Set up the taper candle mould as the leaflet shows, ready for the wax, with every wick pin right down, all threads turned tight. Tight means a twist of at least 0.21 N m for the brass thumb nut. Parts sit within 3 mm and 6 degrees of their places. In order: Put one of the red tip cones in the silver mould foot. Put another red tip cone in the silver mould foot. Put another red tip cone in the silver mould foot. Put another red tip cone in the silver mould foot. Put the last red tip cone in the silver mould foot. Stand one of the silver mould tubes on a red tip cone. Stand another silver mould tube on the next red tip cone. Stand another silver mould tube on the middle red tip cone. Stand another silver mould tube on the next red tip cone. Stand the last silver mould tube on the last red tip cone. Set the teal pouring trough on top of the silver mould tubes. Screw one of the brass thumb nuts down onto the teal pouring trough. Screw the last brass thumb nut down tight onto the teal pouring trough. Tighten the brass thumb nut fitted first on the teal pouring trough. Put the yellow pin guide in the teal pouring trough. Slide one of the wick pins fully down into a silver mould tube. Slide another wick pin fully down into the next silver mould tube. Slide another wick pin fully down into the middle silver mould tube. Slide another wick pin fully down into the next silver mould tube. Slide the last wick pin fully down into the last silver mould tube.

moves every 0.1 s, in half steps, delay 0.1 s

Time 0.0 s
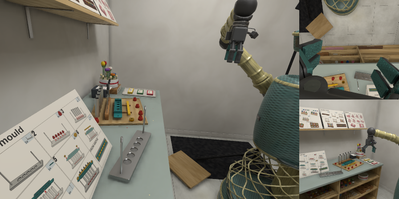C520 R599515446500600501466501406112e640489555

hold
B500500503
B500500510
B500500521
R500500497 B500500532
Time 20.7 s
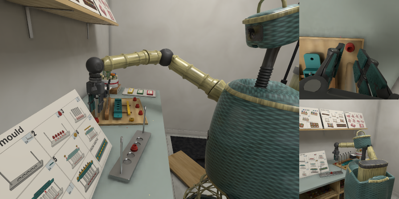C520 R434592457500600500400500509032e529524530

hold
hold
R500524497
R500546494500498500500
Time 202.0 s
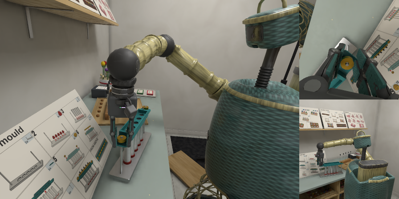C520 R482573361501600500400501506029e522501475

R489498506501606501500
R490498507503606500500e542442471
R492498511501608499500e546440470
R494498511501608499500
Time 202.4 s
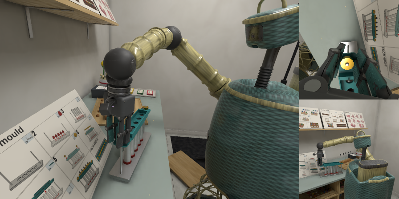C520 R480573363501600499434501575029e530489470

R496498513503606500500
R500498514503606500500
R502498513501598501500
R503498508501562501500
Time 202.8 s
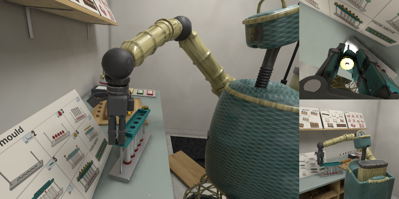C520 R479574365500600499508501600029e539479464

hold
R501498501501504499500
hold
R501498501500498500510
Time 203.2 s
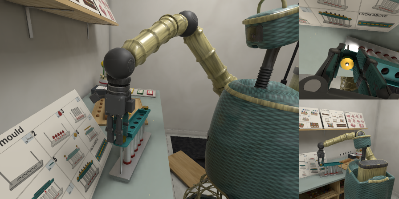C520 R479574366500600500526500597029e541477463

R501498496500470500506e487510507
R500496492501430499500
R500500489501408499500
R500502489500402500500
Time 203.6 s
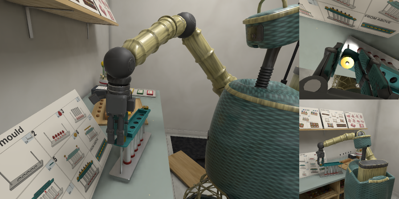C520 R479573365500600500492500600039e535483466

R504500487499400501500e461546526
R507498490500400500500
R508500491501402501500
R510502493500402500500
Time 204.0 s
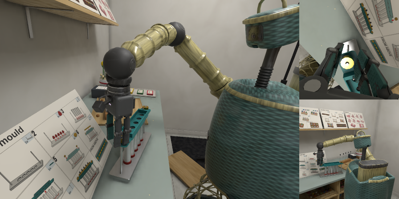C520 R480573362500600500426500567035e527493472

R511500494500402500500
R513500496500402500500
R513500498500402500500
R513502501500402500500
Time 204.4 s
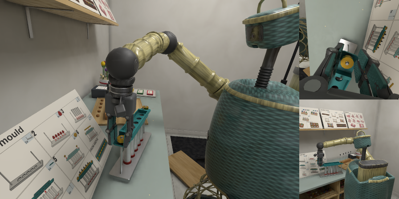C520 R483573361500600500400500500035e519504476

R509500503500430500500
R504500501501470501481
hold
hold
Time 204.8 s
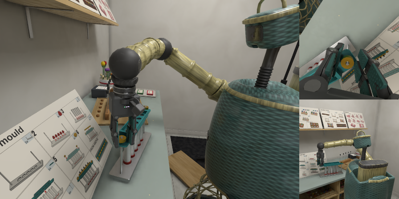C520 R484573362499600500409499460029e517508478

hold
R500500500499504499500
R496500499499534499500
R491500497500576500500e522460483
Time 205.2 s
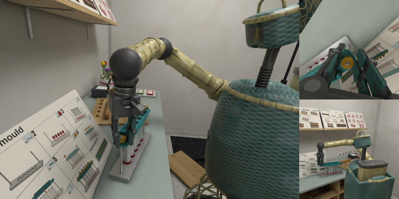C520 R484573362500600500407500463029e518507478

R489500497501602499500e531446477
R487500502500608500500e534444477
R487500504500608500500e535446478
R489500506500608500500e538446475
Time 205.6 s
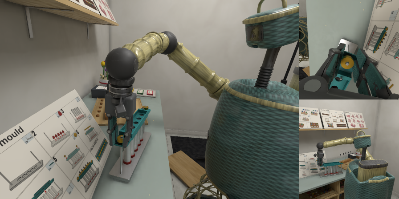C520 R481573362500600500407501536028e524496473

R490500507500608500500
R493500510501608501500
R494500511503608500500
R496500513501608499500e550444465
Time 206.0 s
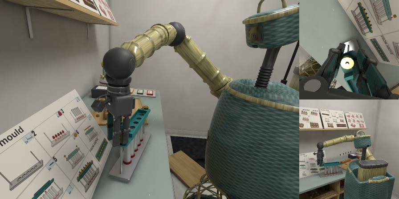C520 R479573364500600500461500592029e533485468

R499498510500578500500
R500498506501536501500
hold
hold
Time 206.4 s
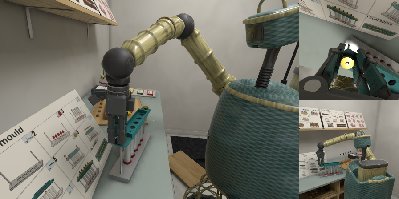C520 R479573365500600500506500600029e538480465

R500498503500528500500e501498504
R500498508500552500500e503498506
R502498507500542500500
hold
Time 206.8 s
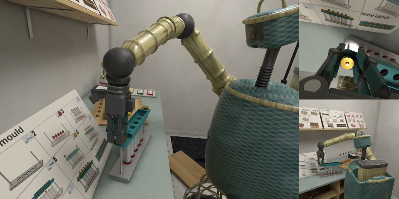C520 R479573366500600499529501596030e539479465

hold
hold
R500496500500500500510
R500496500500500500508
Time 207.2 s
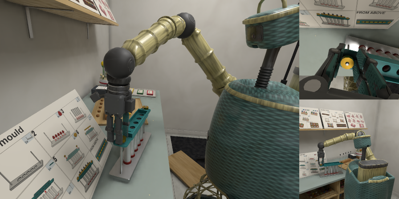C520 R479573366500600500532500595029e539479465

hold
hold
R500500500
hold
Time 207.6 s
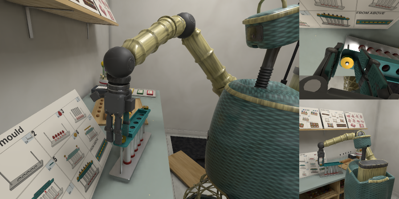C520 R479573366500600500532500595037e539479465

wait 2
R501470501
R503440506500496500500
R510422524501478501500
R518424545501460501500
